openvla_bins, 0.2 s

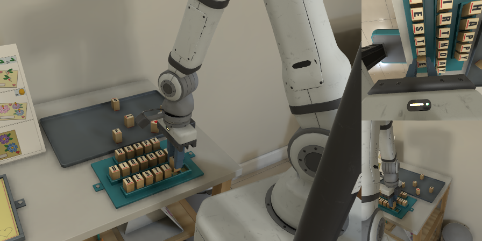R -15 101 935, -4 83 56, -51 -50 70, 23. Base. Camera 670, 5 -82 -57

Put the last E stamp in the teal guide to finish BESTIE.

128 130 130 128 128 128 32 128 128 128
